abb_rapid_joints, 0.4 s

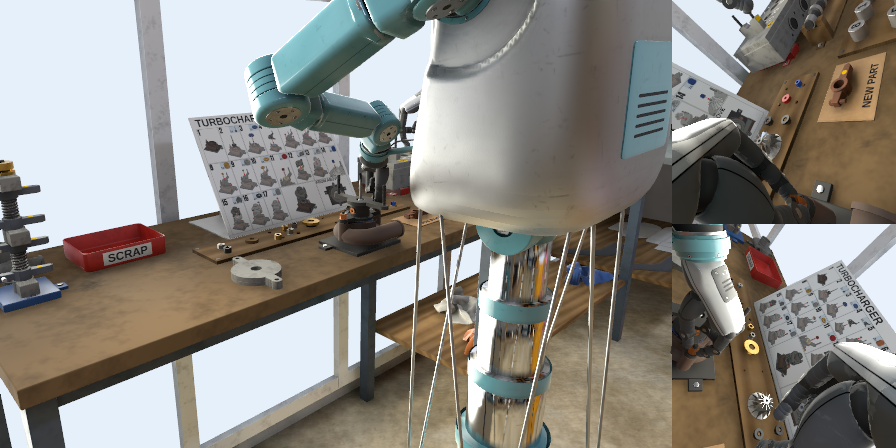R joints 19 46 -20 123 57 -76 -5, 405 -216 202, 0 0 -100, 71 70 0, 11, tips 15 29 124, 15 65 125, 6 44 75. L joints 62 14 -101 98 24 -58 65, 386 -57 81, 0 1 -100, -78 62 0, 0, tips 17 -37 123, 16 -59 125, 7 -45 63. Torso joints 455. Base. Camera -413 838 406, 69 -66 -30, -69 -72 0
T_ROB_R: MoveAbsJ [18.7,45.5,-19.7,122.6,56.7,-76.0,-4.9], vmax, fine, tool0;
T_ROB_R: g_MoveTo 10.7;
T_ROB_R: Set_thumb [15.2,28.8,123.8];
T_ROB_R: Set_index [15.4,65.3,125.0];
T_ROB_R: Set_middle [6.1,43.8,74.5];
T_ROB_L: MoveAbsJ [62.1,14.2,-100.8,98.3,23.6,-58.3,64.9], vmax, fine, tool0;
T_ROB_L: g_MoveTo 0.0;
T_ROB_L: Set_thumb [17.4,-36.9,123.3];
T_ROB_L: Set_index [15.8,-58.5,124.9];
T_ROB_L: Set_middle [6.7,-44.9,62.8];
Set_torso [454.7];
Set_base [0.0,0.0,0.0];

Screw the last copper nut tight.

T_ROB_R: MoveAbsJ [18.6,45.6,-19.6,122.6,56.7,-76.0,-5.0], vmax, fine, tool0;
T_ROB_R: g_MoveTo 11.1;
T_ROB_R: Set_thumb [15.3,29.3,123.9];
T_ROB_R: Set_index [15.1,64.6,124.9];
T_ROB_R: Set_middle [6.1,43.8,74.0];
T_ROB_L: MoveAbsJ [59.1,12.3,-98.5,98.2,19.7,-66.3,72.1], vmax, fine, tool0;
T_ROB_L: Set_thumb [16.4,-40.9,121.8];
T_ROB_L: Set_index [16.8,-54.0,122.9];
T_ROB_L: Set_middle [6.7,-45.0,62.8];
Set_base [-0.1,0.0,0.0];
